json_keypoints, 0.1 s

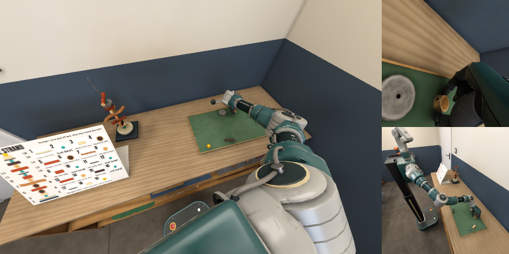R 516 -588 23, -29 -30 -91, 71 -70 0, 18, tips 15 24 124, 15 70 125, 6 43 74, -10 40 66, -22 39 60. Base. Head -28 55. Camera 117 -39 688, 51 -26 -82, -46 -89 0
{"arm": {"points": [551.8, -552.3, 132.3, 502.9, -575.2, 23.5, 529.9, -601.7, 23.5], "thumb": [14.9, 23.9, 123.8], "index": [15.4, 70.2, 124.9], "middle": [6.1, 43.5, 74.2], "ring": [-10.1, 40.3, 66.2], "little": [-21.5, 39.2, 59.7]}, "base": [0.0, 0.0, 0.000], "head": [-0.481, 0.955]}

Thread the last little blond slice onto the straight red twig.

{"arm": {"points": [551.3, -552.5, 131.9, 504.9, -578.1, 23.2, 526.8, -599.6, 23.2], "thumb": [15.9, 28.9, 122.7], "index": [16.3, 65.6, 123.9], "middle": [6.1, 43.4, 71.6], "ring": [-10.1, 40.3, 63.4], "little": [-20.7, 39.2, 56.8]}, "base": [-0.1, -0.1, 0.000]}
